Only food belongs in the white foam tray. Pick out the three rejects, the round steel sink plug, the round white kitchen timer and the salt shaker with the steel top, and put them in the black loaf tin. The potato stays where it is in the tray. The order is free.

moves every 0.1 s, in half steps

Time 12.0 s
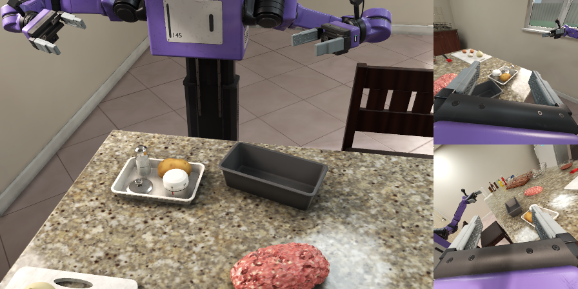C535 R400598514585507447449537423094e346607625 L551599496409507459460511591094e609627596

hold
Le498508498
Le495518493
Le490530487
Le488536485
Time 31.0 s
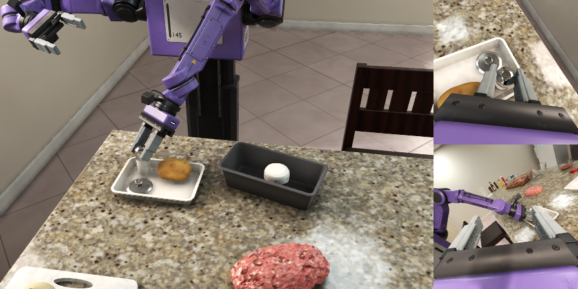C535 R400598513585507447449537423094e346607625 L445661466449571451430500572035e517567539

L500498502500500500490
L500498500500500500490
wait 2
L502500502
hold
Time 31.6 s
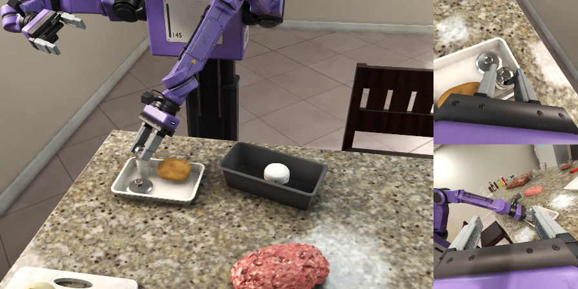C535 R400598513585507447449537423094e346607625 L445661466449571451430500572035e517567539

hold
hold
L500486500
L500472500
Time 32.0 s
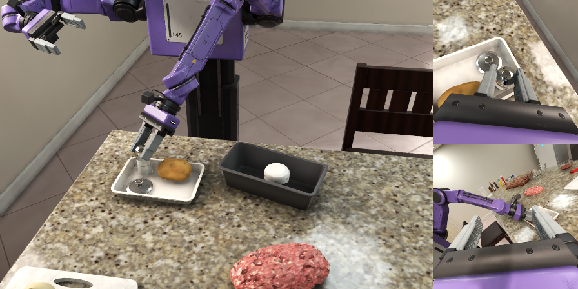C535 R400598513585507447449537423094e346607625 L445660466449571451430500572035e517567539

L500444500
L504424499500498500500
L525406493500492500500
L551402487500486500500
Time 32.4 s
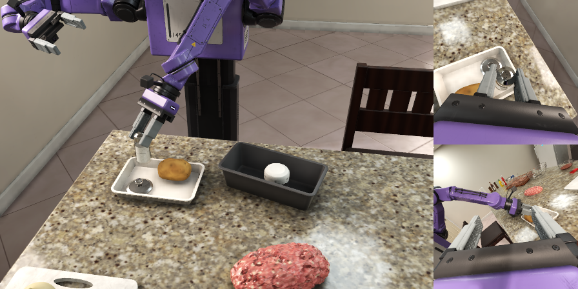C535 R400598513585507447449537423094e346607625 L446650466450571450430500571035e515560546

L588418476500478500500
L613440469500470500500
L634464464500466502500
L640478463500464500500
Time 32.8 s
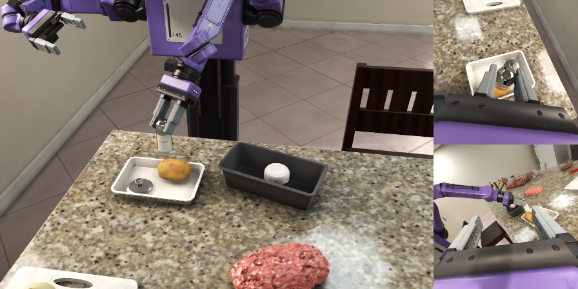C535 R400598514585507447449537423094e346607625 L465638460459570442419500558035e519552553

L644484463500462500500
L642490463502462500500
L644492463500462500500
L643494465500462500500
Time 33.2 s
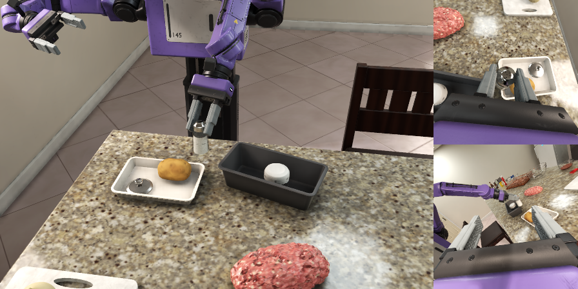C535 R400598514585507447449537423094e346607625 L488636454472571435408499539035e524549555

L645496465500462498500
L645498465500462500500
L645498465500462500500
L645500465500462500500e510508487
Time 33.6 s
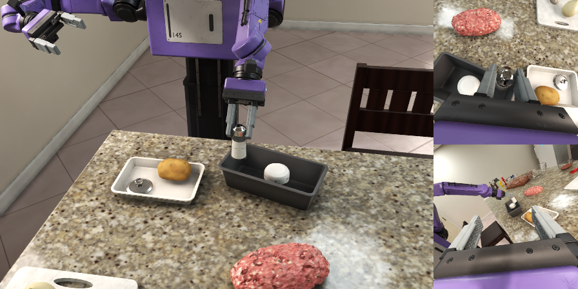C535 R400598513585507447449537423094e346607625 L512635448486571431402499519035e527548555

L645502465500462498500e504512481
L643506467500462498500e503516477
L633508468500464498500
L622514474500468500500
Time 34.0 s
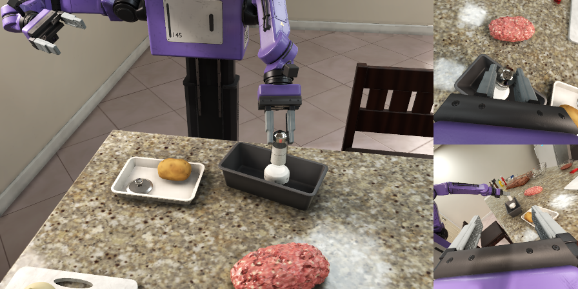C535 R400598513585507447449537423094e346607625 L535637442501571429400499498035e528551551

L592516480500476500500
L563520488500484500500
L531514494
hold
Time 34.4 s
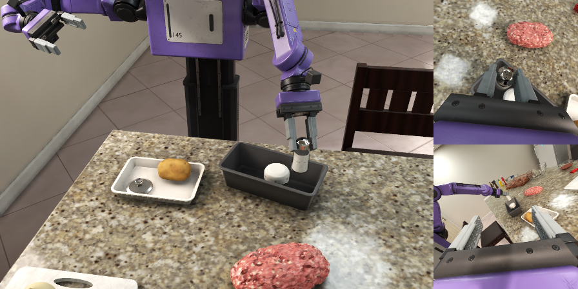C535 R400598513585507447449537423094e346607625 L546639440507571430401499489035e529554547

L502502500
hold
hold
hold
L500512500
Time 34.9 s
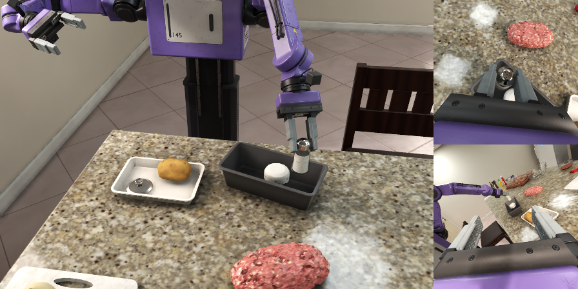C535 R400598513585507447449537423094e346607625 L546640440507571430401499489035e529554547

L498526500500498498500
L498550500
L498568498
L500576500
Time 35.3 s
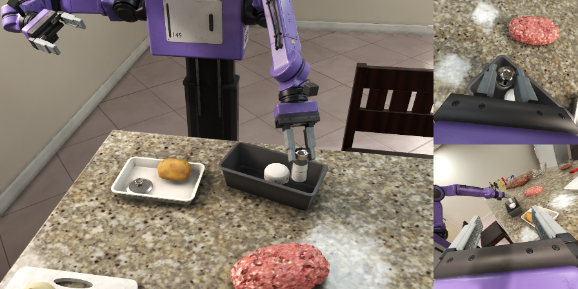C535 R400598514585507447449537423094e346607625 L545648439509571430401500488035e531557544

L500574500
L502562500
L500550502
L498532500
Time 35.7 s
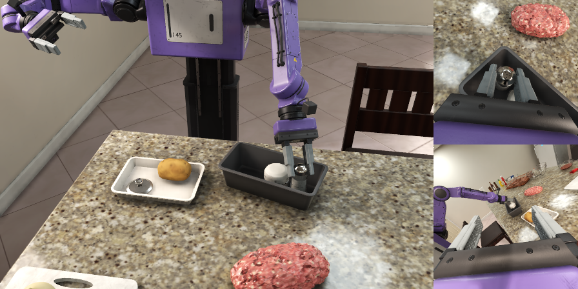C535 R400598513585507447449537423094e346607625 L546658439509571430401500488035e537561539

L498522502
L500510500
L500508502500502500511
hold
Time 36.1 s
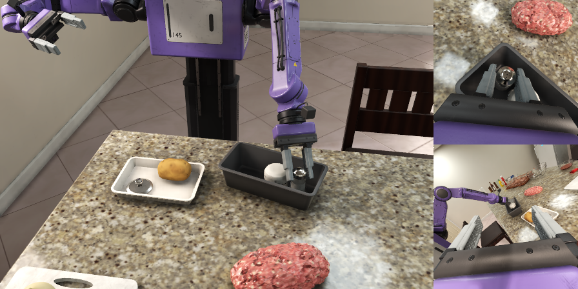C535 R400598513585507447449537423094e346607625 L545660439509571430401500488037e539563538

hold
hold
hold
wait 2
Le510500501
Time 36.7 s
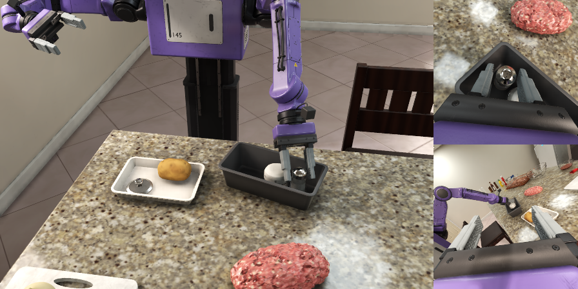C535 R400598513585507447449537423094e346607625 L545661439508571430401500489046e540563538

Le522502501
Le536502501
Le549504502
Le563508502
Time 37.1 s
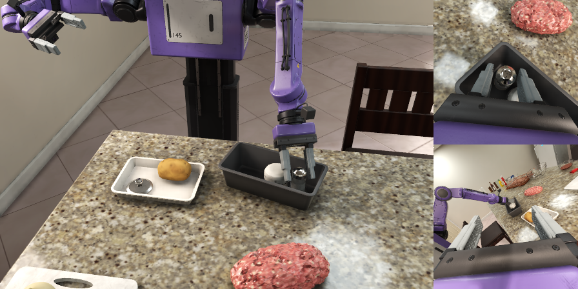C535 R400598513585507447449537423094e346607625 L545661439508571430401500489046e545563538

Le573514502
L500486500e556504509
L500468500
L500432500e495464527
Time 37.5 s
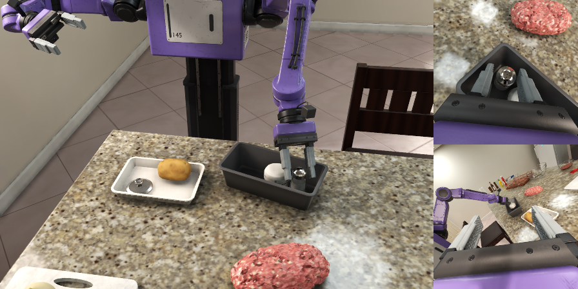C535 R400598513585507447449537423094e346607625 L545660439508571430401500488046e554564539

L494404501e495452539
L463400507502506500500e500454542
L419420515504516499500e501466534
L382454522506524499500e492480517
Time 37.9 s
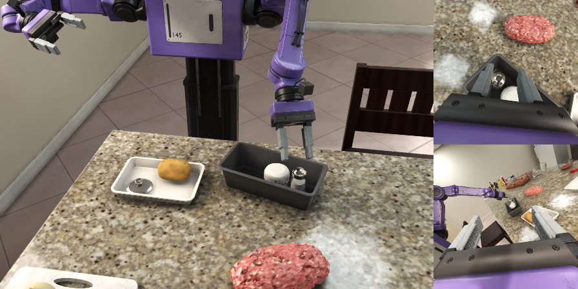C535 R400598514585507447449537423094e346607625 L541644440506571430400500491046e553557546

L362480524508530499500e480490505
L354500525508530499500e473500494
L352510526508530497500e466506486
L352516528508530497500e463512481
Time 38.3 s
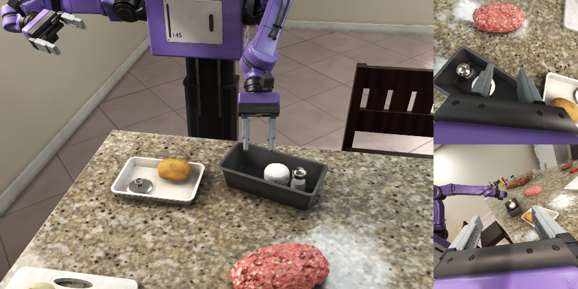C535 R400598513585507447449537423094e346607625 L517642445496574433400501508046e549556546

L352518528508530499500e461516477
L352522528508532499500e460522475
L354524527508532499500e458528471
L354524525508532499500e456532470
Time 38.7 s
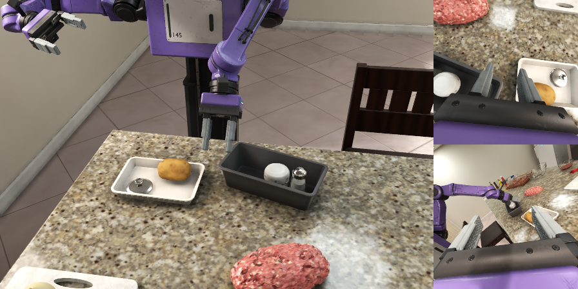C535 R400598514585507447449537423094e346607625 L493646449485577438403502525046e542559542

L354526525508530499500
L354528525508530501500
L356530525506530501500
L364532522506528501500
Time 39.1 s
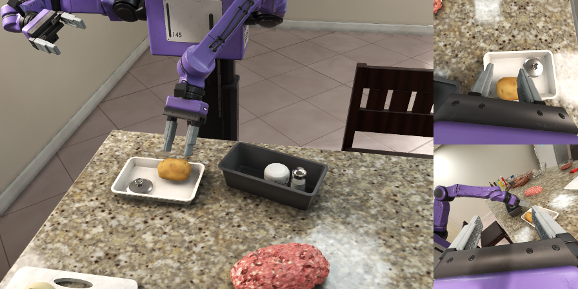C535 R400598514585507447449537423094e346607625 L472650453477580444408501540046e534566536

L373534517506526499500
L399532511504520499500
L428530504502514500500
L462520499
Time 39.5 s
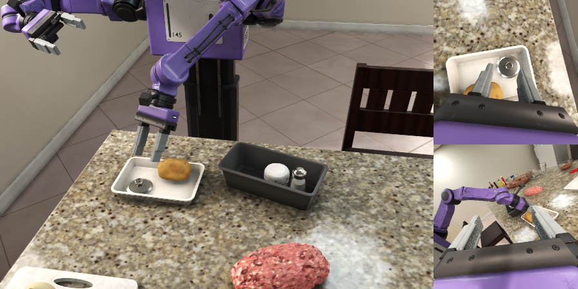C535 R400598513585507447449537423094e346607625 L450656456470582451415500553046e525575532

hold
hold
hold
hold
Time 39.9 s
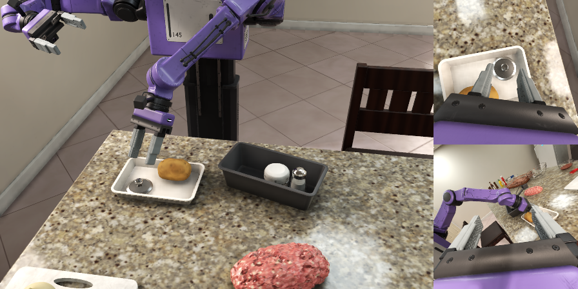C535 R400598514585507447449537423094e346606625 L448657456469582451416500554046e524577531

hold
hold
L497514496502502500500
L493528491
L488548483
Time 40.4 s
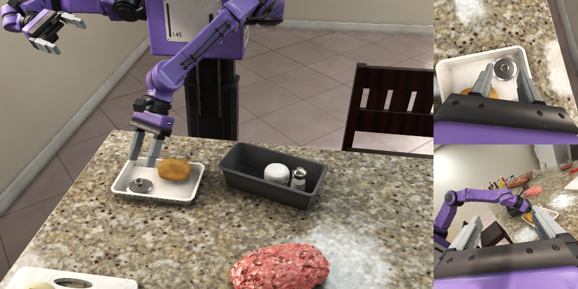C535 R400598514585507447449537423094e346606625 L448659455469582452416500554046e524579531

L483560478
L483560476
L485552480
L490536483
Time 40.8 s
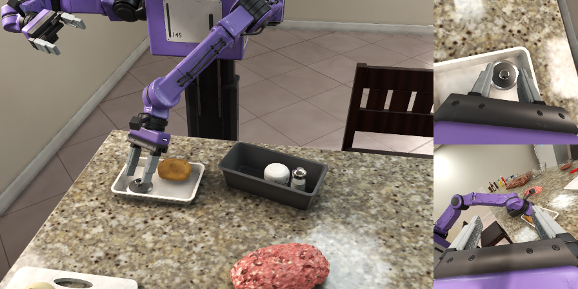C535 R400598513585507447449537423094e346607625 L445669451469582453416500554046e520588528

L495524491
L497512494
L499506496500500500460
L500502498500500500460
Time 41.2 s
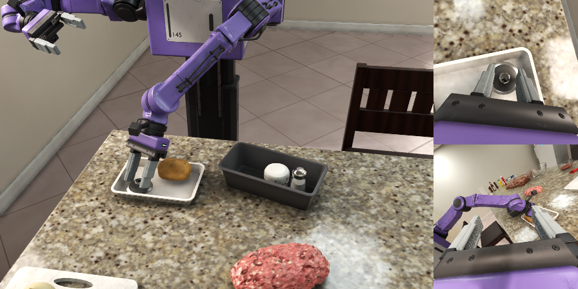C535 R400598514585507447449537423094e346607625 L444671450469582452416500554026e518592528

L500500500500500500460
hold
hold
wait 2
L500488500
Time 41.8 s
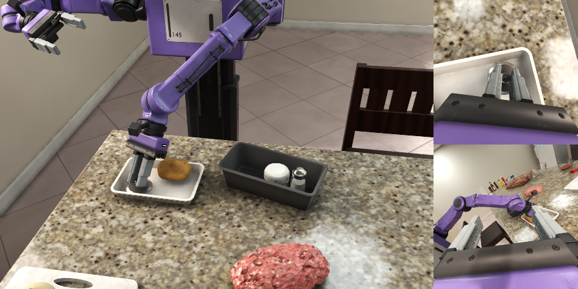C535 R400598513585507447449537423094e346607625 L444671450469582452416500554019e518592528

L502476500
L506452501e509466507
L514432502e517450510
L533410504500498500500
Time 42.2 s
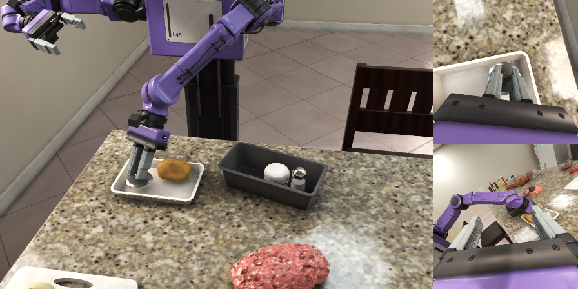C535 R400598513585507447449537423094e346607625 L445664450469582452416500554019e519587529

L553400507500496500500
L580406508500494500500
L600420511500494500500
L616442511502492500500
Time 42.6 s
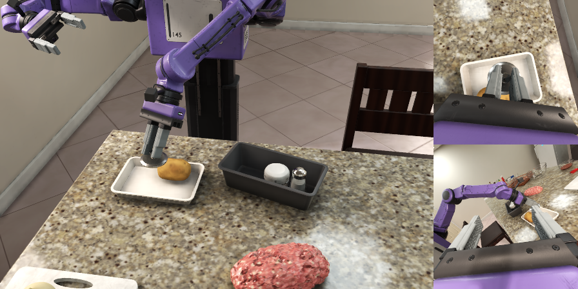C535 R400598514585507447449537423094e346607625 L458649451470582450414500552019e530574532

L627458513502492500500
L633476513502492500500
L635490514502490500500e593464532
L635498514500490500500e589472535
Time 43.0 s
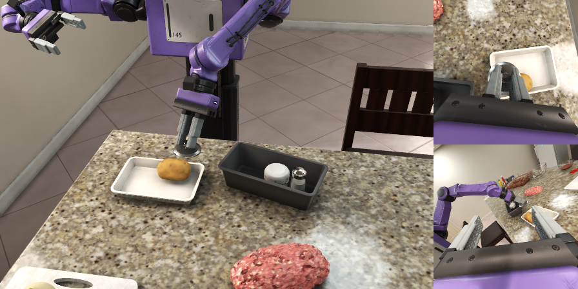C535 R400598513585507447449537423094e346607625 L477644453472582450412500548019e547566536

L635504512500490500500e586478537
L635508512500492500500e588486537
L635512512502492500500
L627516511502492500500
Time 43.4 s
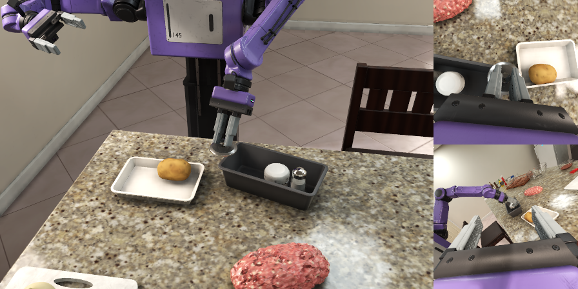C535 R400598514585507447449537423094e346607625 L502645455475582448410500543019e561563542

L612520511502492500500
L582524509500494498500
L551524505500496498500
L525518503
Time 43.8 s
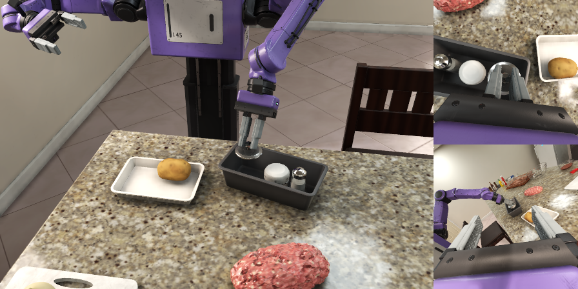C535 R400597514585507447449537423094e346607625 L515649456477582447408500540019e570564546

hold
hold
hold
hold
L500512500
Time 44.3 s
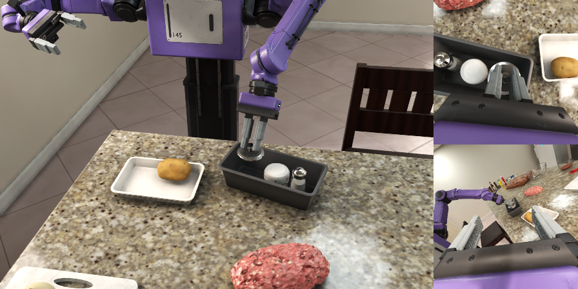C535 R400598514585507447449537423094e346607625 L516650456477582447408500540019e571565546

L500528500
L500554500500498500500
L500570500
L500578500
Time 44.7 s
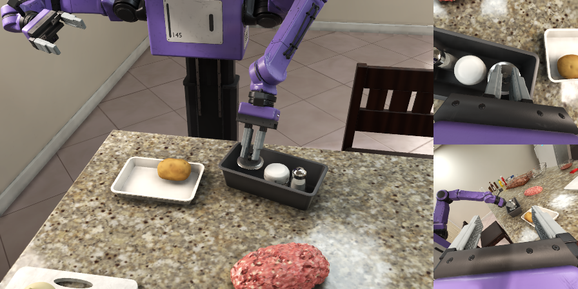C535 R400598513585507447449537423094e346607625 L516659456478582447408500539019e569566543

L500574500e468516472
L500564500e469514476
L500550502e471510480
L500534502e480508487
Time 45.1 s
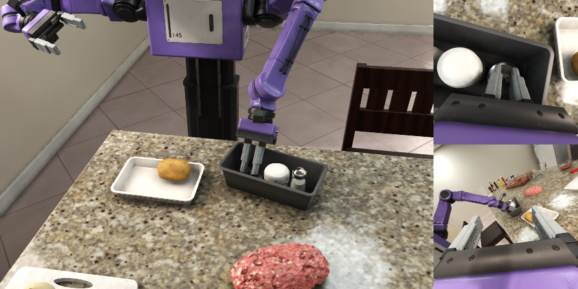C535 R400598513585507447449537423094e346607625 L516669456478582447408500539019e564569539

L500522502e487504492
L500514500e491504495
L500508500500500500515e494502497
Le498500498
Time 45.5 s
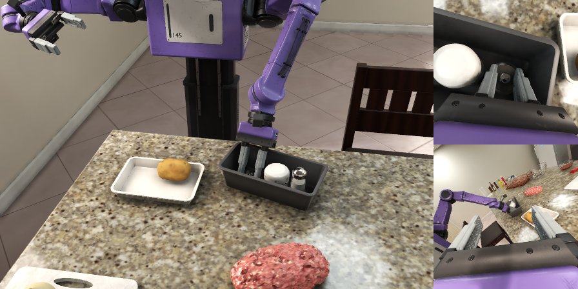C535 R400598514585507447449537423094e346607625 L516671456478582447408500539034e562570538

hold
hold
hold
hold
L500486502
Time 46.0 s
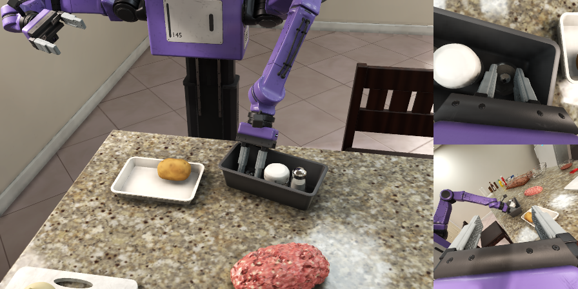C535 R400598514585507447449537423094e346607625 L516671456478582447408500539034e562570538

L500470502
L501442506
L502418514
L503396526
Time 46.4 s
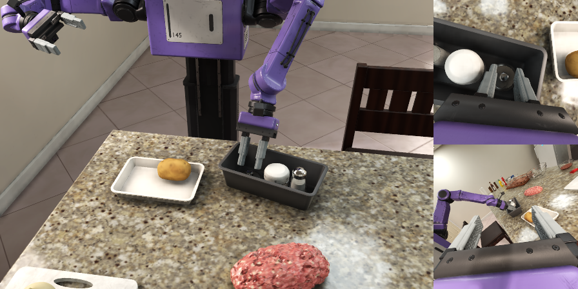C535 R400598513585507447449537423094e346607625 L516662457478582447408500539034e565567541

L506388542
L510390559e549452578
L512398575500500500540e548452588
L514408589502500500540e549456594
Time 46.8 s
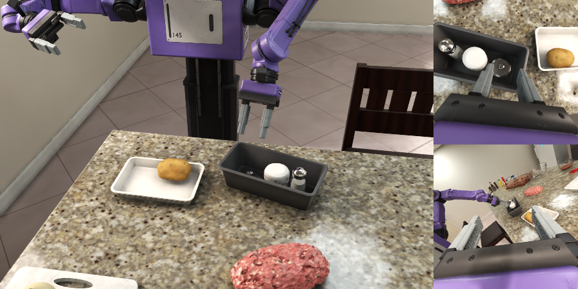C535 R400598513585507447449537423094e346607625 L518644467477581447408500539061e573559553

L515418595502500500540e549464598
L514430589502500500520e544474591
L511442579e570518571
L508454561e586558541
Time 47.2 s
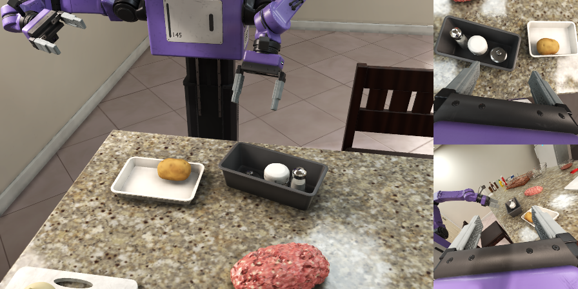C535 R400598514585507447449537423094e346607625 L520632482477582447408500539094e582555568

L506464544e589582518
L507476523e561564506
hold
hold
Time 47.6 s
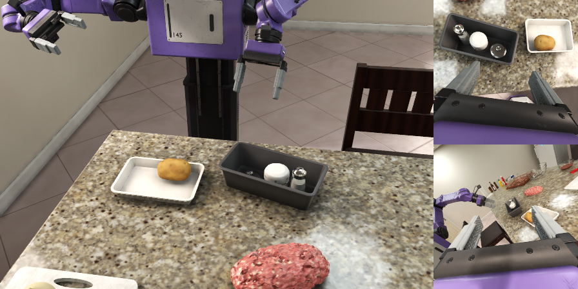C535 R401597513585507447449537423094e346607625 L521628486477582447408500539094e594566571

hold
hold
hold
hold
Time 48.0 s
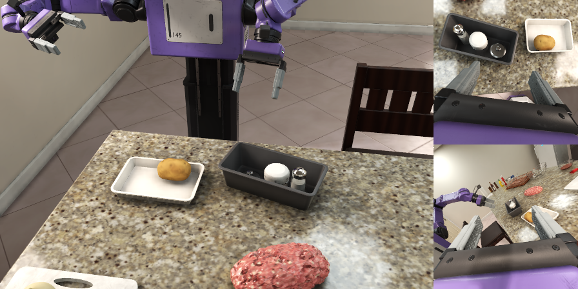C535 R400598514585507447449537423094e346607625 L521628486477582447408500539094e594566571

hold
hold
hold
hold
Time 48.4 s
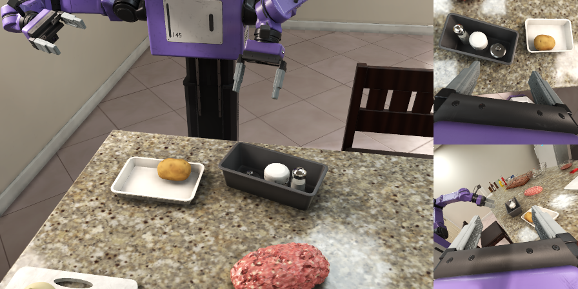C535 R400598514585507447449537423094e346607625 L521628486477582447408500539094e594566571

hold
hold
hold
hold
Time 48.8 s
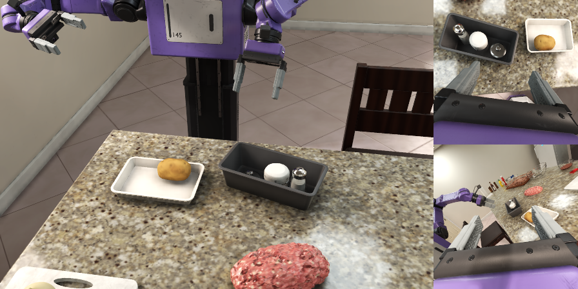C535 R400598513585507447449537423094e346607625 L521628486477582447408500539094e594566571

hold
hold
hold
hold
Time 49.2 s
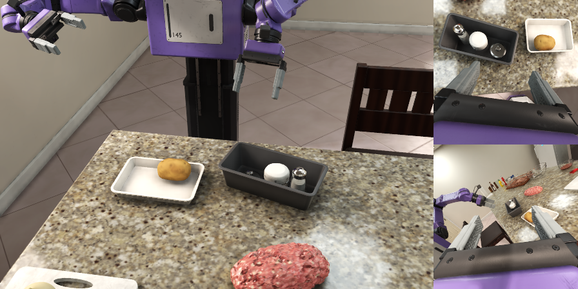C535 R400598514585507447449537423094e346607625 L521628486477582447408500539094e594566571

done
